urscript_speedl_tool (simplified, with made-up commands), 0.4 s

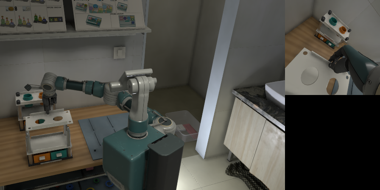R -454 854 1341, 5 99 -17, -36 17 92, 0, tips 15 39 124, 22 52 126, 4 52 125, -10 43 56, -22 42 51. Base. Camera 1092, 4 47 88, 100 -7 0

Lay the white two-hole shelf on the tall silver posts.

speedl(in_tool([0.028, -0.026, 0.018, -0.01, 0.01, 0.02]), a=5)
rq_move(255)
set_thumb([0.000, 0.000, 0.000])
set_index([0.000, 0.000, 0.000])
set_middle([-0.001, 0.002, 0.003])
set_ring([0.000, 0.000, 0.000])
set_little([0.000, 0.000, 0.000])
set_base([0.000, 0.000, 0.000])
